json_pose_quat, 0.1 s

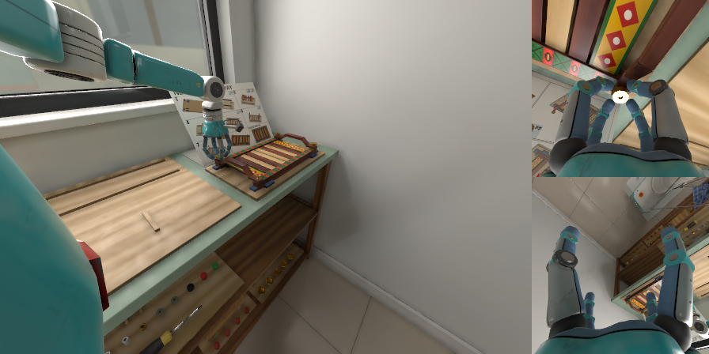R 444 -61 394, 0 0 -100, 0 100 0, 126, tips 0 -73 123, 72 0 123, 0 72 123, -72 0 123. L 463 574 61, -2 0 -100, -29 -96 0, 29, tips 0 21 123, 22 0 123, 0 -21 123, -21 0 123. Base. Head 42 32. Camera 143 60 331, 63 57 -53, 67 -74 0
{"right": {"position": [0.444, -0.061, 0.394], "rotation": [0.001, 0.000, -1.000, 0.000], "gripper": 0.126, "thumb": [0.000, -0.073, 0.123], "index": [0.072, 0.000, 0.123], "middle": [0.000, 0.072, 0.123], "ring": [-0.072, 0.000, 0.123]}, "left": {"position": [0.463, 0.574, 0.061], "rotation": [0.001, 0.989, -0.148, -0.008], "gripper": 0.029, "thumb": [0.000, 0.021, 0.123], "index": [0.022, 0.000, 0.123], "middle": [0.000, -0.021, 0.123], "ring": [-0.021, 0.000, 0.123]}, "base": [0.000, 0.000, 0.000], "head": [0.731, 0.556]}

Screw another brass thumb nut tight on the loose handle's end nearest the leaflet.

{"left": {"position": [0.463, 0.575, 0.062], "rotation": [-0.001, 0.995, 0.104, -0.004], "gripper": 0.030, "middle": [0.000, -0.022, 0.123], "ring": [-0.022, 0.000, 0.123]}}
